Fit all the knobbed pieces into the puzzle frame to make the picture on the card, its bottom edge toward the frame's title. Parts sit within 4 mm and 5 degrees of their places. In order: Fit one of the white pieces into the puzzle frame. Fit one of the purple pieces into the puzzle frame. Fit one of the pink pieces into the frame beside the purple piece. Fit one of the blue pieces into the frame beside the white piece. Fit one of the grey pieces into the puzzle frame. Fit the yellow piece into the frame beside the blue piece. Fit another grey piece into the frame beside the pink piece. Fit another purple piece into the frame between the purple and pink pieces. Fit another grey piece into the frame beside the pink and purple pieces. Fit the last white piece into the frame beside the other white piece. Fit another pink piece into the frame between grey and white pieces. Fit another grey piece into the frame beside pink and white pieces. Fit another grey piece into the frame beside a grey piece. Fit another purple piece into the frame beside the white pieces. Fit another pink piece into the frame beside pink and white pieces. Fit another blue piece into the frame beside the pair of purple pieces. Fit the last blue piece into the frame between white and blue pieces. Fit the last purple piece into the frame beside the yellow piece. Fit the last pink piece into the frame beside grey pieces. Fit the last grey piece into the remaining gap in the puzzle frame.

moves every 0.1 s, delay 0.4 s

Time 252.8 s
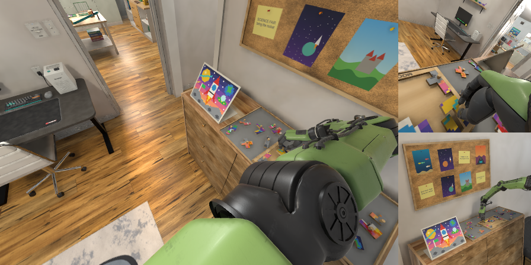C552 R612664350493600497414495551005t515537624i523559625m507555625r490540563e603572299 E460552

hold
R499501500
R499503500501500499500
R499504500502500499500
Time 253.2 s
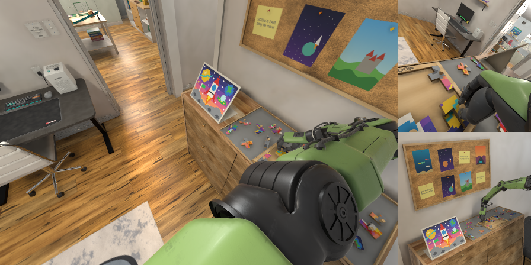C552 R612667349496600500414497551005t515537624i523559625m507555625r490540563e604573298 E460552

R499504500502500499500
R500504500
R500503500501499498500
R500503501502499498500
R500502501
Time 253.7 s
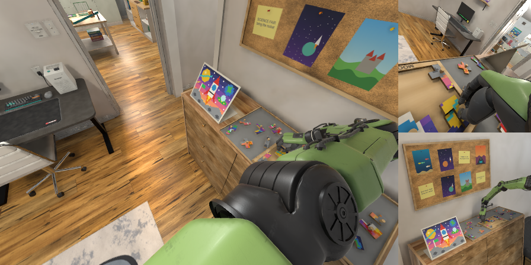C552 R612669350497600501414497551005t515537624i523559625m507555625r490540563e604573298 E460552

R500502500501500499500
hold
hold
R499499499
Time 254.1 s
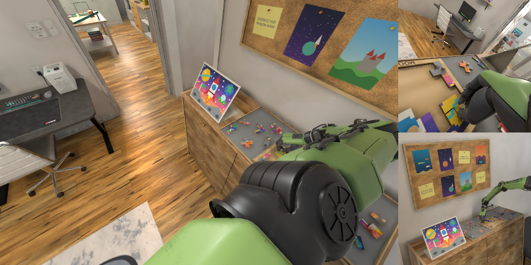C552 R612669350499600503413497550005t515537624i524559625m506555625r490540563e604573298 E460552

R500499499501499499500t500501500r500501499
Ri500499500r500500499
Rt500499500i500501500m500501500r500499500
R499500500500500500500t500498500i500502500m500503500r500499501
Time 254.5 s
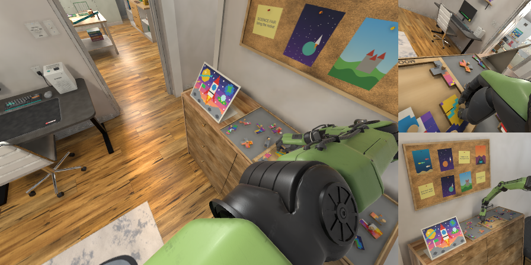C552 R612670350500600504413498549005t515537624i524559625m506555625r490540563e604574297 E460552

Rt500497500i500503500m500503500
hold
Ri500499500m500501500
hold
